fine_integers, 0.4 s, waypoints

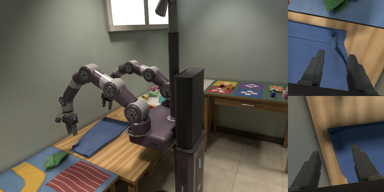R 639 -174 903, 24 0 -97, -97 0 -24, 56. L 543 252 904, 4 -1 -100, 100 -1 4, 41. Base. Camera -460 898 1485, 53 -79 -32, -84 -54 -7
63938,-17404,90296,-20881,20957,-2502,5591,54301,25151,90355,22058,21899,379,4095,0,0,0

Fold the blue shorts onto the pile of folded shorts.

63930,-17404,90298,-20881,20959,-2511,5591,50568,24895,84450,22064,21893,379,1495,6,-2,0
